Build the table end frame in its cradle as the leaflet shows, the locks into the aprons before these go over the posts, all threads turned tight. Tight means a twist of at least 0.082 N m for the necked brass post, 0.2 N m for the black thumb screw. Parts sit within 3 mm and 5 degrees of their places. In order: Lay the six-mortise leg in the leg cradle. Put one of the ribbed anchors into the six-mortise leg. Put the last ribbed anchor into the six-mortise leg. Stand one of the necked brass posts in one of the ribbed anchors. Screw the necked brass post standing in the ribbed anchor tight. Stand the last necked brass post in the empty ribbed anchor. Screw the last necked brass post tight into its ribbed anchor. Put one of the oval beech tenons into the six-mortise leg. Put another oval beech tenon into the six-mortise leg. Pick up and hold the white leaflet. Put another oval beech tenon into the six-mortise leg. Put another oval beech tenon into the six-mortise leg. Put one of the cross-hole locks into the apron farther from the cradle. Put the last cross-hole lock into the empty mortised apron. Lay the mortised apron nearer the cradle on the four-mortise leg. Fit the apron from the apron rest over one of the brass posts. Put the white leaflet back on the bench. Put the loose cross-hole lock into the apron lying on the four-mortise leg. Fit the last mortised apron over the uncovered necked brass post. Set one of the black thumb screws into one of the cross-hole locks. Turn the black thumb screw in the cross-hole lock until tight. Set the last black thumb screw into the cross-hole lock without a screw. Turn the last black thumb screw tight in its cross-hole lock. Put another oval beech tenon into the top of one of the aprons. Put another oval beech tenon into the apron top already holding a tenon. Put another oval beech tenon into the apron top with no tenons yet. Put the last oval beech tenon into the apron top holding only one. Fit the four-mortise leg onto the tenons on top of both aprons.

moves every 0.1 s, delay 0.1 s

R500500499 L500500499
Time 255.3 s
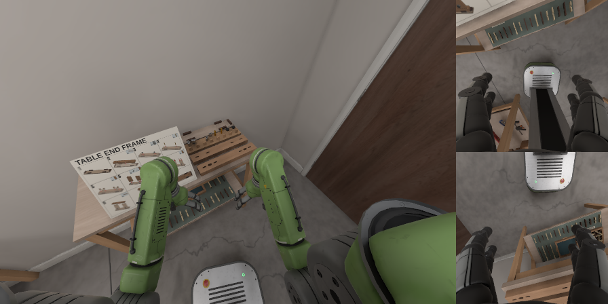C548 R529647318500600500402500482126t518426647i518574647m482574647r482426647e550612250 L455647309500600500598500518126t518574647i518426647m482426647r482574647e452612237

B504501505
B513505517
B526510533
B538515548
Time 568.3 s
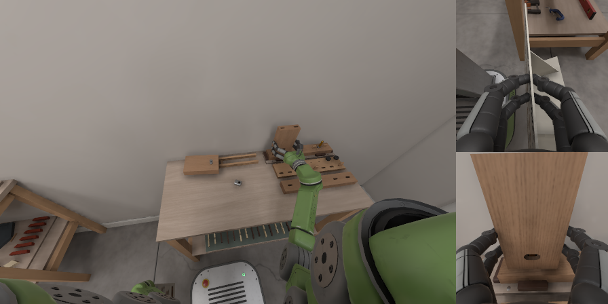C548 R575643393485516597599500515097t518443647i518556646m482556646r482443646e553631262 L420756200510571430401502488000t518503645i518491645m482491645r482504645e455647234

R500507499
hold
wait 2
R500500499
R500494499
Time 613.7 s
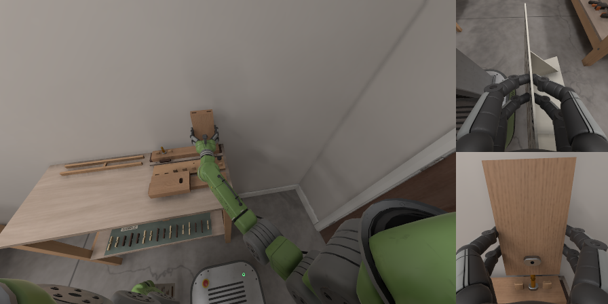C548 R471627400482499598598501518097t519443647i518556647m482556647r482443647e530630278 L421756200510571430401502488000t518503645i518491645m482491645r482504645e455647234

hold
R501501499500500500500
R501503499500500499500
R501504499
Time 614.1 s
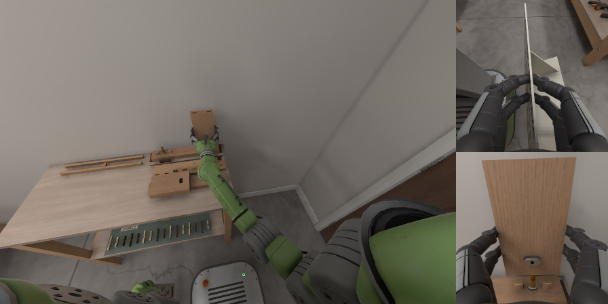C548 R471627400482499598598500518097t519443647i518556647m482556647r482443647e530630278 L421756200510571430401502488000t518503645i518491645m482491645r482504645e455647234

R501504499
R501504499
R501504499
R501506499
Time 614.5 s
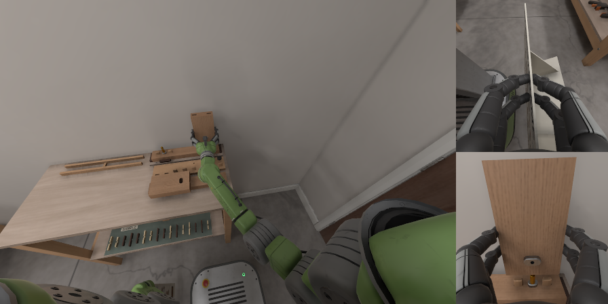C548 R471630400482499598598499518097t519443647i518556647m482556647r482443647e530631278 L421756200510571430401502488000t518503645i518491645m482491645r482504645e455647234

R501509498
R501509498
R501510499 Lt501474482i499537474m499537473r499469478
R501510499
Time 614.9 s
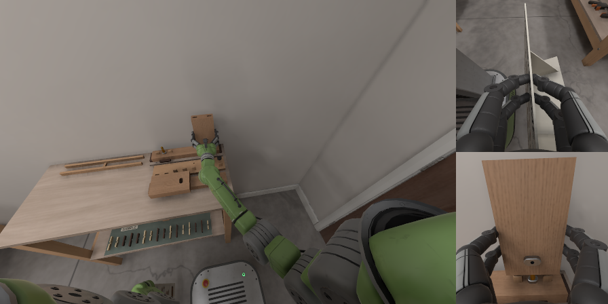C548 R470634400482499598598500518097t519443647i518556647m482556647r482443647e530632278 L421756200510571430401502488000t518503645i518491645m482491645r482504645e455647234

R502510499
R502509499
R502509499
hold
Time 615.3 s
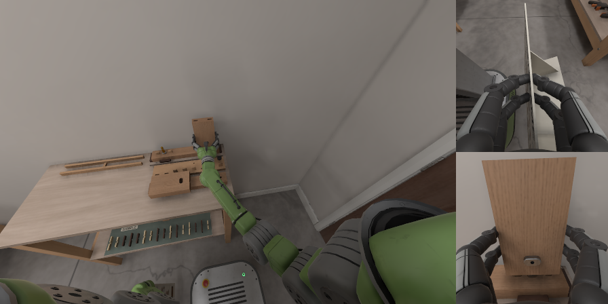C548 R471639400482499598598500518097t519443647i518556647m482556647r482443647e530634278 L421756200510571430401502488000t519503645i518491645m482491645r482504645e455647234

R501501499
R501498499
hold
hold
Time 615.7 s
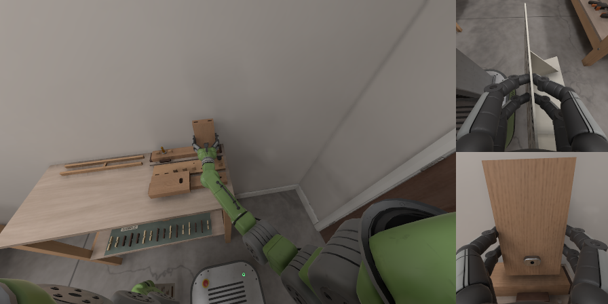C548 R471640400482499598598500518097t519443647i518556647m482556646r482443647e529634278 L421756200510571430401502488000t519503645i518491645m482491645r482504645e455647234

hold
hold
R500499498
R500500498
R501502499
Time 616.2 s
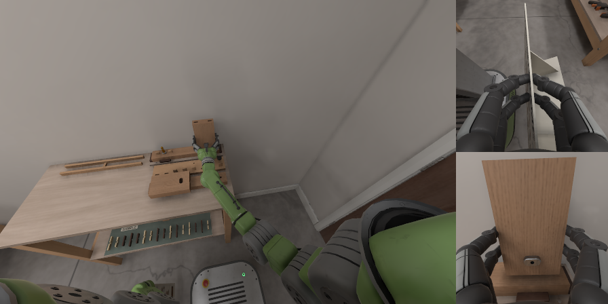C548 R471640400482499598598500518097t519443647i518556647m482556646r482443647e529634278 L421756200510571430401502488000t519503645i518491645m482491645r482504645e455647234

R501503499
R501503499
R501503499
R501503499
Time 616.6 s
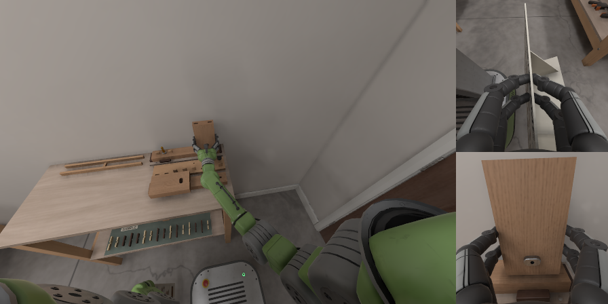C548 R470642400482499598598500518097t519443647i518556647m482556647r482443647e529634278 L421756200510571430401502488000t519503645i518491645m482491645r482504645e455647234

hold
hold
R501500499t500524500i500462497m500460497r500540498
Rt500508501i500487501m500486501r500514501
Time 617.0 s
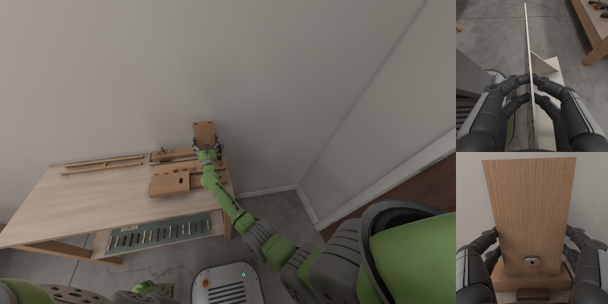C548 R470643400482499598598500518097t519443647i518556647m482556647r482443647e529635278 L421756200510571430401502488000t519503645i518491645m482491645r482504645e455647234

Rt500499500i500501500m500501500r500499500
Rt500499500i500501500m500501500r500499500
R501500499t500499500i500501500m500501500r500499500
Rt500498500i500501500m500501500r500498500
Rt500494499i500505500m500505500r500495500
Rt500494500i500508500m500508500r500493500
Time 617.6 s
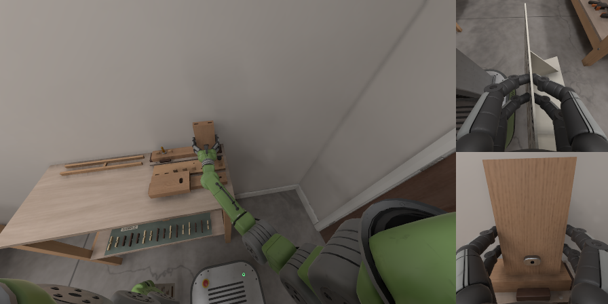C548 R470643400482499598598500518103t519440647i518559647m482559646r482440647e529635278 L421756200510571430401502488000t519503645i518491645m482491645r482504645e455647234

Rt500496500i500506500m500506500r500495500
Ri500502500m500502500r500499500
R501499498 L498496500500499500500
R502498493 L488484501500494501500
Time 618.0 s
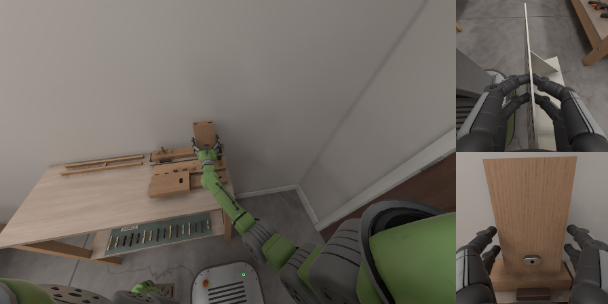C548 R470643400482499598598500518116t519434647i518566647m482566646r482434647e529635278 L421756200510571430401502488000t519503645i518491645m482491645r482504645e455647234

R504496486t499501500 L476469502499489501500
R505494477 L467458502499488501500
R506494472499500503500 L464453501499489500500
R510494476495501514500 L464451500499491499500
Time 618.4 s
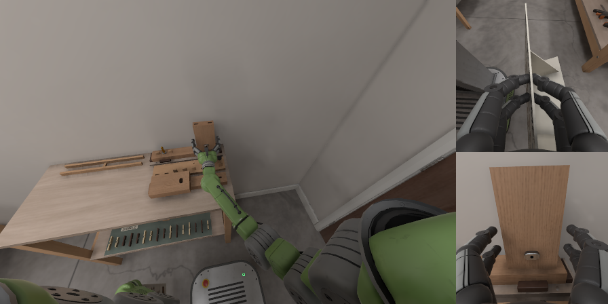C548 R471642395482499598598500518114t518435647i518565647m482565646r482435647e532636274 L412746201517571432403501476000t519503645i518491645m482491645r482504645e455647234

R513494483490502527500 L464450500499493499500
R514494491487504537500 L464450500500496499500
R514495496485506542500 L465449500500498499500
R513495499484507544500 L466449499
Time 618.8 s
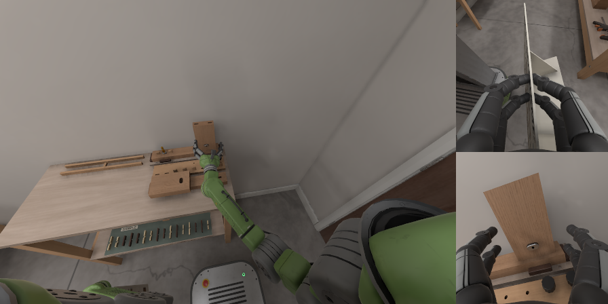C548 R476640388484506598593534513114t518435647i518565647m482565646r482435647e537636268 L398726201525571434406502467000t519503645i518491645m482491645r482504645e450646235

R511494499483508544500 L466449499500500500500
R510495499483510544500 L466449499500502500500
R510494498483512543500 L466449500500504500500
R509495497482514542500 L467449500500506500500
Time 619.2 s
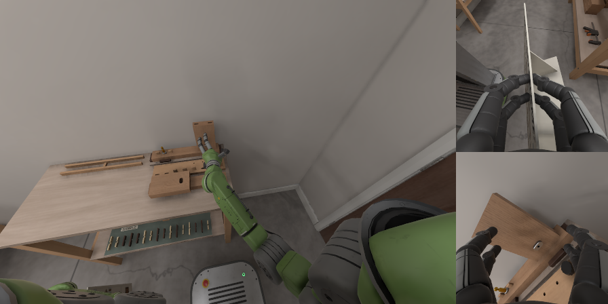C548 R480639387487521597555583490114t518435647i518565647m482565646r482435647e537635268 L383705201524571434406502467000t519503645i518491645m482491645r482504645e443644236

R508496496481515541500 L468448499500507501500
R507497495480517540500 L470448499500509501500
R507497494479519538500 L471447499499510501500
R507497492479521537500 L472446500499512500500
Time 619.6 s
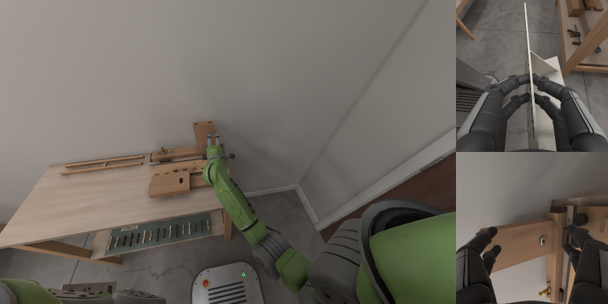C548 R483638386489540591495591459114t518435647i518565647m482565646r482435647e536633270 L370684201517572433403502477000t519503645i518491645m482491645r482504645e436640236

R506498490478522536500 L473446500499513500500
R506499488478525534500 L475446502500515500500
R506499487477527532500 L476444503499517500500
R506500485477529530500 L478443505499518500500
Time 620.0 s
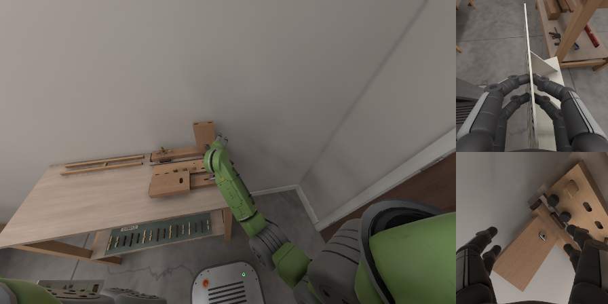C548 R486638382490561578439558447114t518435647i518565647m482565646r482435647e534630275 L358662201504572430400502496000t519503645i518491645m482491645r482504645e430635237

R506500485477531528500 L479443508499520500500t499474483r500469479
R506500484477533525500 L481444512499522500500
R505501484477535523500 L483445516498523500500
R504501483478537521500 L486447522498524501500
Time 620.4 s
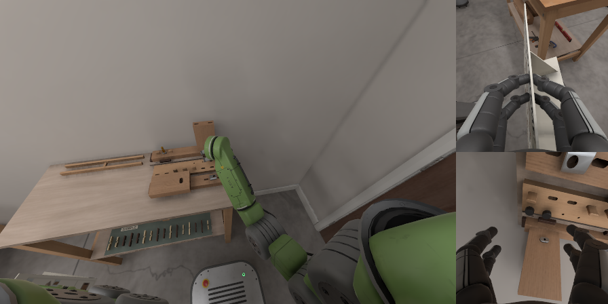C548 R487639375491580559405511471114t518435647i518565647m482565646r482435647e531625281 L348639205485571431403502524000t519503645i518491645m482491645r482504645e426629239

R504501483478539518500 L488449527498525501500
R504500483479540515500 L490452534498525502500
R504500483480541512500 L492455539499524502500
R503501483481543508500 L495460543499524502500
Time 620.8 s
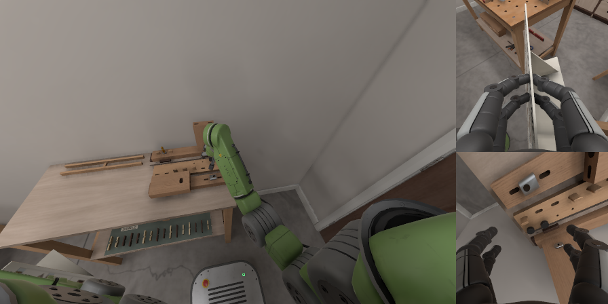C548 R488640367494593537405483527114t518435647i518565647m482565646r482435647e528620288 L341618216461568438417503556000t518503645i518491645m482491645r482504645e424624241

R502502483482544505500 L498464546499523502500
R502503483484544502500 L501468549500521501500
R503505483486542500500 L504471551500520501500
R503509486490533498500 L507474553501519500500
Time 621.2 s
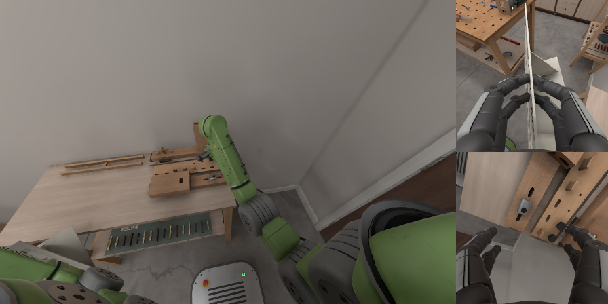C548 R489641360501599514441489580114t518435647i518565647m482565646r482435647e525613292 L339603236442567453439503579000t518503645i518491645m482491645r482504645e424618246

R503512490493522497500 L510477553501518500500e499489517
R502509494497511498500 L513480554502516500500
L516483555502515499500
L519485555502514498500
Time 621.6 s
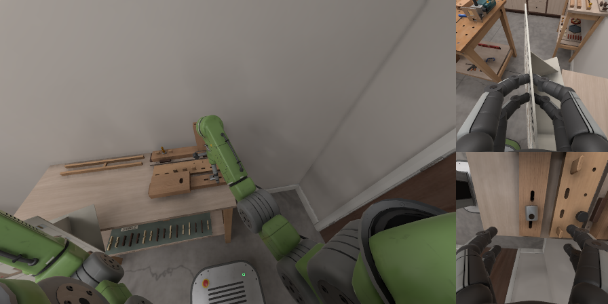C548 R490645355507600502473500596114t518435647i518565647m482565646r482435647e524609293 L341594258432567470461502592000t518503645i518491645m482491645r482504645e424614253

L522487553502513498500
L524490551501511498500
L524493549501509498500
L519496540501506498500
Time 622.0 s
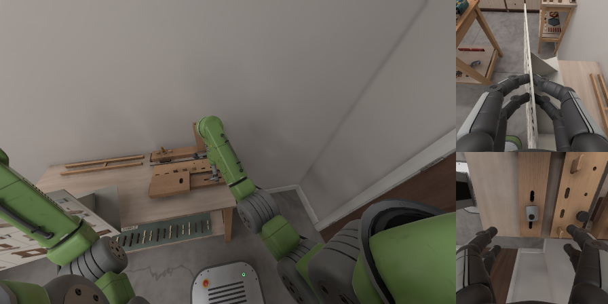C548 R490645355507600502473500596114t518435647i518565647m482565646r482435647e524609293 L349589281430569483479502598000t518503645i518491645m482491645r482504645e427608259

L512499528501504499500
L506500513
L503499503
hold
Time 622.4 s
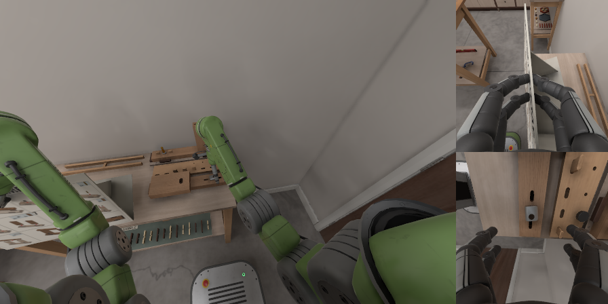C549 R490645355507600502473500596114t518435647i518565647m482565646r482435647e524609292 L354589294430570488485502599000t518503645i518491645m482491645r482504645e428605264

L502498498501500500500
L502499500
L501502506
L499507513
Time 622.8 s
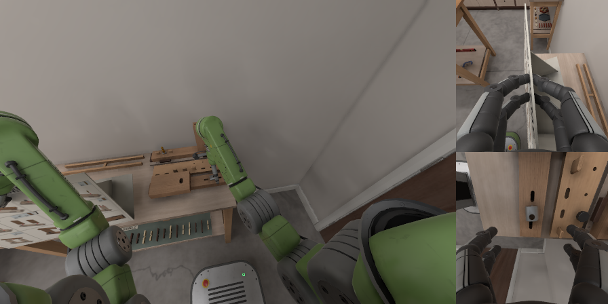C548 R490645355507600502473500596114t518435647i518565647m482565646r482435647e524609293 L354589294430571488485502599000t518503645i518491645m482491645r482504645e429605264

L498512520
R501499499 L497515523
L499521517
L500524510500501500500
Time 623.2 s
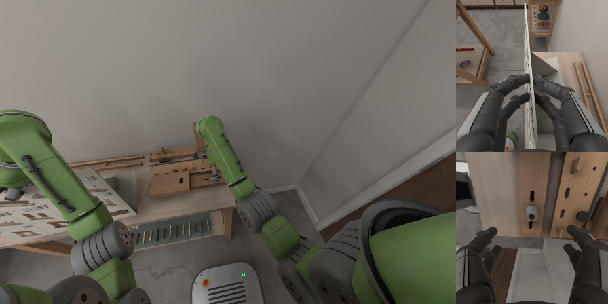C548 R490645355507600502473500596114t518435647i518565647m482565646r482435647e524609292 L353594302430571488485502599000t518503645i518491645m482491645r482504645e427607268

L499519514498503499500
L497510523495505499500
L496505529494506498500
L495505531494507497500
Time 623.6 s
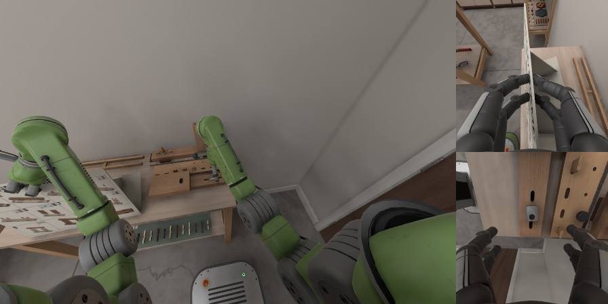C548 R490645355507600502473500596114t518435647i518565647m482565646r482435647e524609293 L351602309431571488488506599000t518503645i518491645m482491645r482504645e427610271

L495507531493507497500
L495509531493507497500
L495511529494506497500
L496512526495506496500
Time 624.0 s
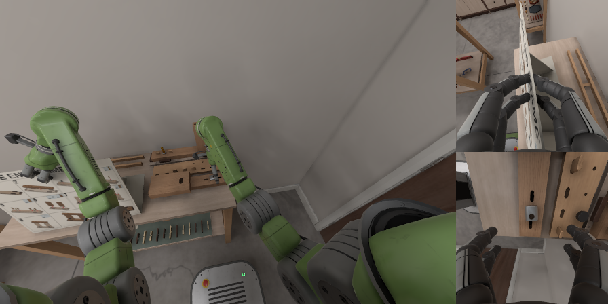C549 R490645355507600502473500596114t518435647i518565647m482565646r482435647e524609292 L348605322433573486497517599000t518503646i518491645m482492645r482504645e424606278

L497510520496505497500
L498508514497504498500
L500504507t500473481i500536475r500468478
L501502501
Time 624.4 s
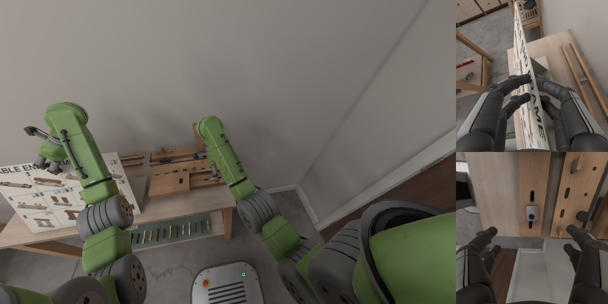C549 R490645355507600502473500596114t518435647i518565647m482565646r482435647e524609292 L346609331435574485504524597000t518504646i518491645m482492645r482505645e422603284

L501500498501501499500
L501500498
hold
hold
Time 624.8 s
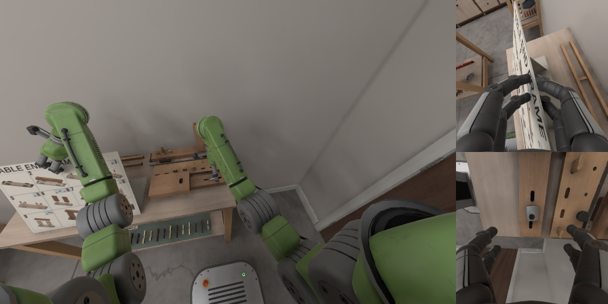C548 R490645355507600502473500596114t518435647i518565647m482565646r482435647e524609292 L346610332435574485505525597000t519504646i518491645m482492645r482505646e421603285

Rt500498500i500501500m500501500r500499500
Rt500496500i500504500m500504500r500496500
Rt500493500i500507500m500507500r500493500 Li500535475m500536474r500467477
Rt500493500i500507500m500507500r500493500
Ri500505500m500505500r500495500
hold
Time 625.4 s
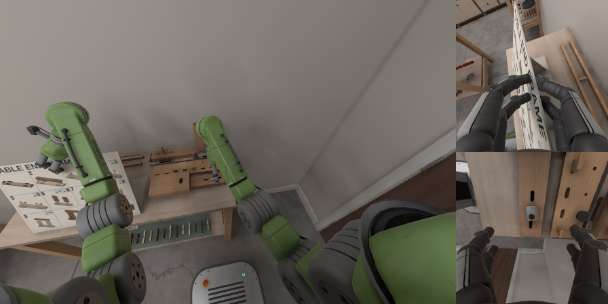C549 R490645355507600502473500596126t518428647i518572647m482572646r482428647e524609292 L346610332435574485505525597000t519504646i518491644m482492645r482505646e422603285

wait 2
Rt501504500i500497500m500496500r500503500 Lt500478486i500528483m500529482r500474484
Rt501509500i500491500m500491500r500509500 Lt500492496i500510495m500511495r500490495
Rt500512500i500488500m500488500r500512500 Lt500501500i500499500m500499500r500501500
Rt500510500i500489500m500488500r500511500 Lt500501500
Rt500507500i500490500m500488500r500511500 L501500498t500501500i500498500m500498500r500501500
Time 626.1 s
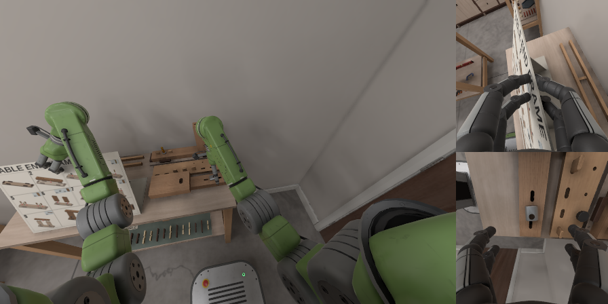C549 R490645355507600502473500596115t519435647i518566647m482565647r482434647e524609292 L346610332435575485505524597000t519506646i518491645m482491645r482506646e422603285

Rt500505500i500489500m500488500r500511500 Lt500501499i500498500m500498500r500501499
Rt500505500i500489500m500488500r500511500 Lt500507499i500494500m500494500r500506499
Rt500506500i500490500m500488499r500511500 Lt500515499i500487501m500487501r500514500
Rt500507499i500489497m500488493r500511496 Lt500522500i500482502m500482502r500522500
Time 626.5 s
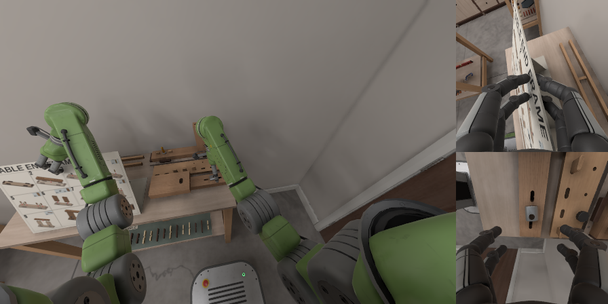C549 R490645355507600502473500596094t519443647i518553647m482551647r482448647e524609292 L346610332435575485506524597005t519509646i518488645m482488645r482509646e422603284

Rt500508500i500489493m500488489r500511492 Lt500516500i500485501m500485501r500523499
Rt500509500i500488488m500488486r500512486 Lt500507501i500491501m500492501r500511500
Rt500509496i500488486m500489490r500512487 Li500498500m500499500r500502500
Rt500509492i500489490m500496494r500510491 Li500501500m500501500r500496501
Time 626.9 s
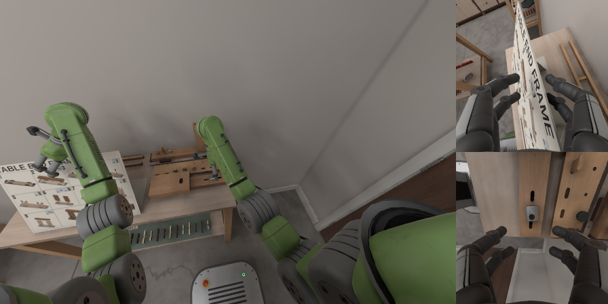C549 R490645355507600502473500596070t519453647i518538641m482535636r482463639e524609292 L346610332435575485506524597042t519529646i518471646m482471647r482532646e422603284

Rt500509489i500497495m500497498r500504496 L501499499t500499500
Rt500512487i500497498m500497499r500503499
Rt500511491i500498500r500502500
Rt500506500i500495499m500496499r500504499
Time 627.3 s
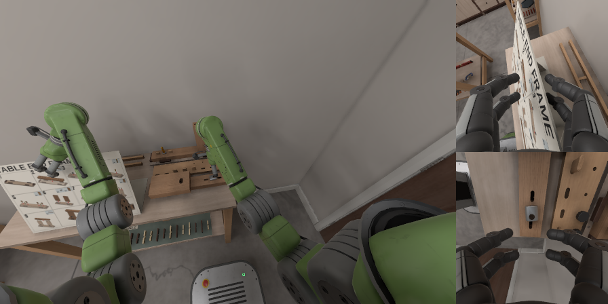C549 R490645355507600502473500596048t518466635i518530631m482529631r482471630e524609292 L346610332435575485506524597041t519528647i518472646m482472647r482528646e422603284

Rt500504503i500485495m500487495r500514495
Rt500495501i500499500m500500501r500500501
Rt500499496i500503501m500503501r500497501
Rt500502496
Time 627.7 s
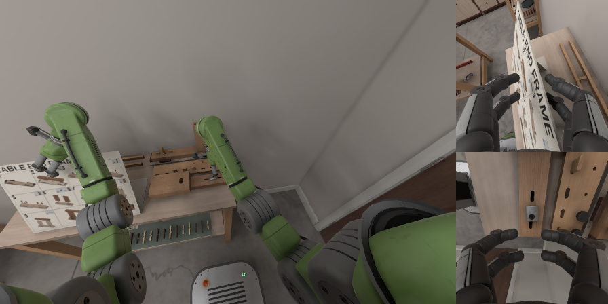C549 R490645355507600502473500596032t519472634i518520628m482520628r482480628e524609292 L346610332435575485506524597040t519528647i518472646m482472647r482528647e422603284

Rt500504498
hold
hold
L501498499
L501492500
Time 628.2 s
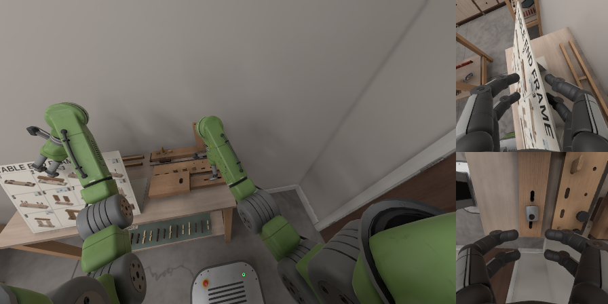C549 R490645355507600502473500596037t518473631i518527630m482527630r482473630e524609292 L346610332435575485506524597040t519528647i518472646m482472647r482528647e422603284

L501486502
L501478504
L501475504
L501473504
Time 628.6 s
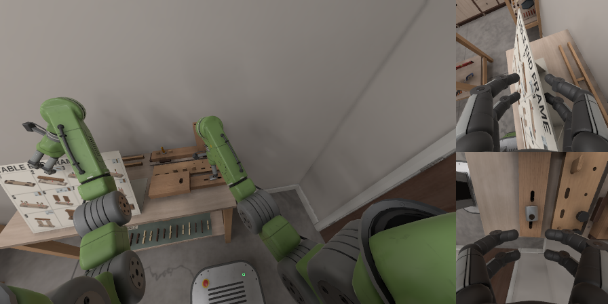C549 R490645355507600502473500596037t518473631i518527630m482527630r482473630e524609292 L346606333435575485506524597040t519528647i518472646m482472647r482528647e421599286

L502474502501500501500
L507471491508498504500
L514470478515497507500
L522477464518497507500
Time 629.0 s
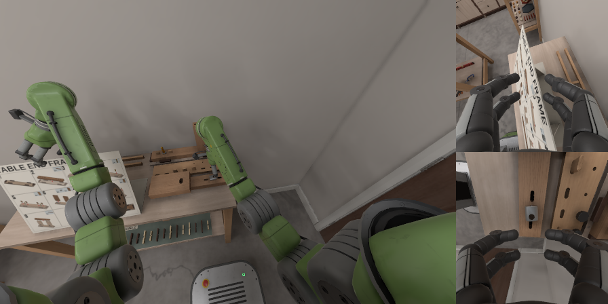C549 R490645355507600502473500596037t518473631i518527630m482527630r482473630e524609292 L347595333434574488504520598040t519528647i518472646m482472647r482528647e421594287

L528488456517499505500
R502500498 L533496452513501505500
R501502499 L535500453509501505500
R501504500e501500500 L536501455508501502500e523525464
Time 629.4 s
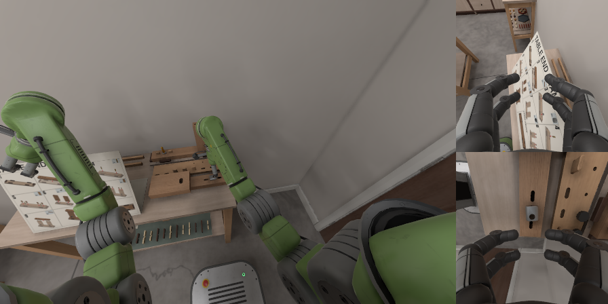C548 R490645355507600502473500596037t519473631i518527630m482527630r482473630e524609292 L357588318427568504503497600040t519528647i518472646m482472647r482528647e428605274

R502505500500499501500e501498499 L534501458509500499500
R502506500 L527501466508501497500
R501506499 L519502476505501495500
R501506499 L510501488502501496500
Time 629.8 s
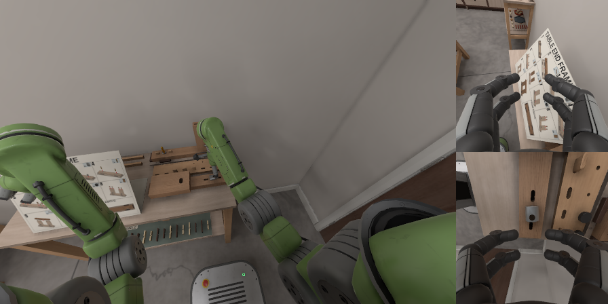C548 R490647355507600502472500596037t519473631i518527630m482527630r482473630e525609292 L370588302426566515505484599040t519528647i518472646m482472647r482528647e437613260

R501505500500499500500 L504501496
R501505500e501500501
R501504500e501499500 L501500499
R502504499e501499499
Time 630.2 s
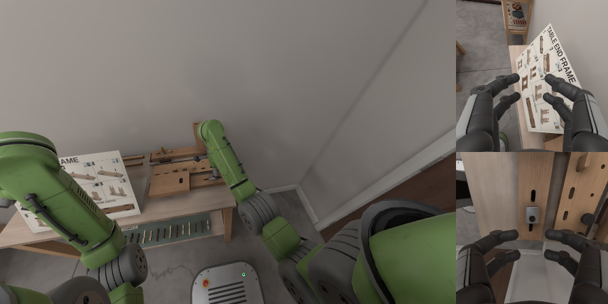C548 R490650355507600502472500596037t519473631i518527630m482527630r482473630e525611292 L373589300429568517506482598040t519528647i518472646m482472647r482528647e438613257

R502503499e501498499 Le500500501
hold
hold
hold
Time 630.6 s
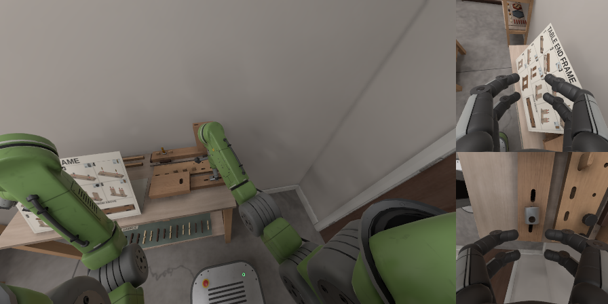C548 R490652355507600502471500596037t519473631i518527630m482527630r482473630e525611291 L373590299429568517506482598040t519528647i518472646m482472647r482528647e438614256

hold
hold
hold
L502499498
hold
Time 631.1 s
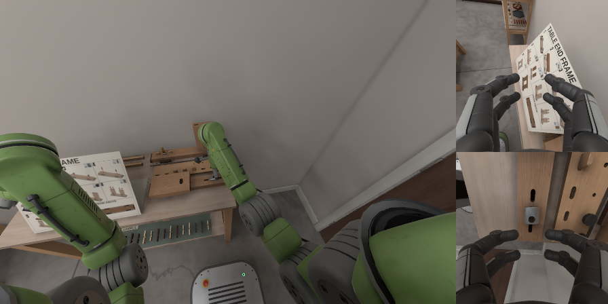C548 R490652355507600502471500596037t519473631i518527630m482527630r482473630e525611291 L373590299429568517506482598040t519528647i518472646m482472647r482528647e438614256

hold
hold
R500504499
R500509499
R501515499
